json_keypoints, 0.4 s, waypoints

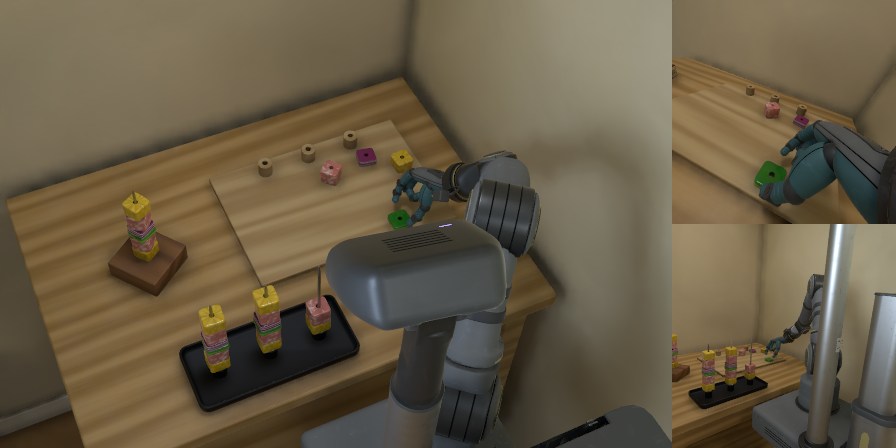R 476 -138 46, 1 50 -87, 100 -1 0, 28, tips 12 11 104, 12 67 105, 5 36 62. Base. Camera -440 434 1368, 56 -27 -79, -41 -91 2
{"arm": {"points": [474.5, -198.1, 150.5, 451.4, -138.1, 46.3, 499.7, -138.7, 46.5], "thumb": [12.2, 10.8, 104.5], "index": [12.3, 67.1, 105.4], "middle": [4.8, 36.3, 61.9]}, "base": [0.0, 0.0, 0.000]}

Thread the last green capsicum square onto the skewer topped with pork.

{"arm": {"points": [473.4, -194.6, 129.3, 450.8, -134.3, 25.2, 499.4, -135.2, 25.4], "thumb": [12.3, 10.4, 104.5], "index": [12.3, 67.2, 105.4], "middle": [4.7, 36.4, 61.6]}, "base": [-0.1, 0.0, 0.000]}
